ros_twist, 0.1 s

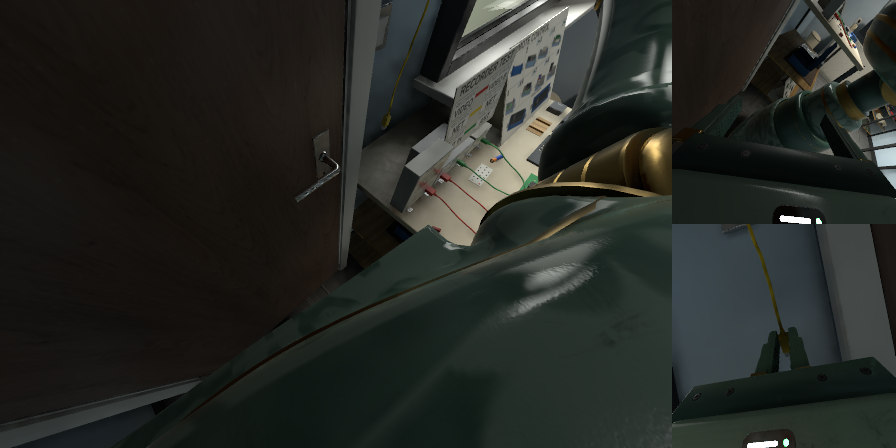R 446 -419 1474, 87 10 -48, -12 99 -1, 14. L 136 265 772, 26 -88 -40, -81 -42 41, 110. Base. Camera 109 -36 1387, 39 -27 -88, -57 -82 0

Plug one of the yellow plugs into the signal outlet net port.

right_twist: {linear: {x: 0.000, y: 0.000, z: 0.000}, angular: {x: 0.00, y: 0.00, z: 0.00}}
right_gripper: {position: 0.000}
left_twist: {linear: {x: 0.000, y: 0.000, z: 0.000}, angular: {x: 0.00, y: 0.00, z: 0.00}}
left_gripper: {position: 0.110}
cmd_vel: {linear: {x: -0.187, y: -0.076}, angular: {z: 0.10}}
